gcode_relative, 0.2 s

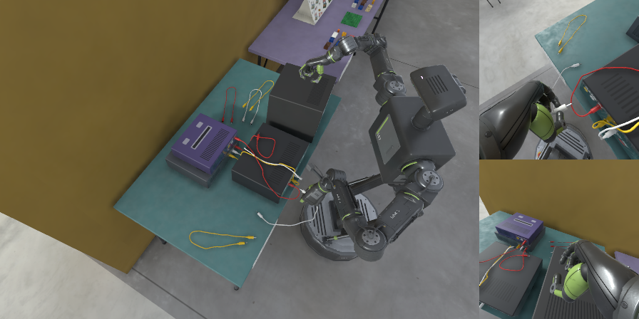R 380 -338 414, 21 37 -91, 87 -50 -1, 11, tips 17 29 106, 17 66 108, 6 44 74, -10 40 66, -21 39 59. L 398 124 163, 2 -47 -88, -57 -73 38, 0, tips 18 -35 106, 19 -56 108, 6 -45 63, -10 -43 56, -22 -42 51. Base. Camera 700 669 1391, 0 -51 -86, -100 0 0

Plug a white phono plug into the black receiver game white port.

T1 G91 G1 X-0.3 Y-0.1 Z0.1 A0.0 B0.0 C0.0 S11.0
T2 G91 G1 X-4.2 Y-10.5 Z-39.8 A-3.3 B4.9 C2.8 S0.0
